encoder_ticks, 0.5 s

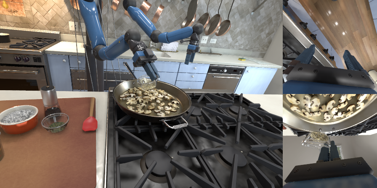R joints 12 24 98 -5 -68 4, 713 -362 209, 77 -24 -59, 29 96 -1, 9. L joints 0 49 65 0 -114 0, 683 216 176, 0 0 -100, 0 100 0, 94. Torso joints 769. Camera 977 -884 422, -46 76 -46, 82 57 11
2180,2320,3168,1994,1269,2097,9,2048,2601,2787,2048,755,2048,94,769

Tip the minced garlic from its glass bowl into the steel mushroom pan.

2100,2306,3146,1990,1330,2206,6,2047,2601,2789,2048,754,2049,94,769
